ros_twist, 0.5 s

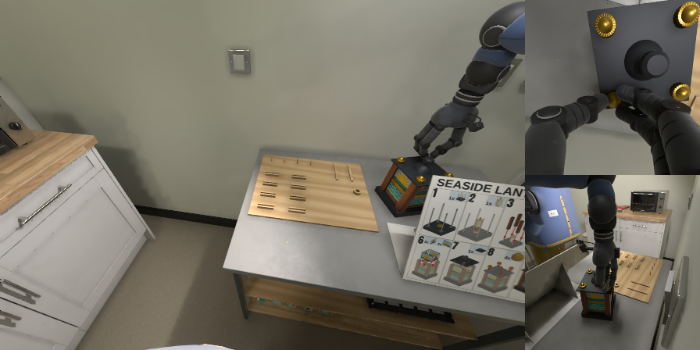R 853 -342 191, 0 0 -100, -28 96 0, 9, tips 0 -17 176, 15 14 177, -15 15 178. Base. Camera 136 20 611, 70 24 -68, 32 -95 -1

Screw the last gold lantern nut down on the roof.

twist: {linear: {x: -0.004, y: 0.001, z: 0.000}, angular: {x: 0.00, y: 0.00, z: -1.70}}
gripper: {position: 0.000}
thumb: {thumb_x: 0.000, thumb_y: 0.000, thumb_z: 0.000}
index: {index_x: 0.000, index_y: 0.000, index_z: 0.000}
middle: {middle_x: 0.000, middle_y: 0.000, middle_z: 0.000}
cmd_vel: {linear: {x: 0.000, y: 0.000}, angular: {z: 0.000}}
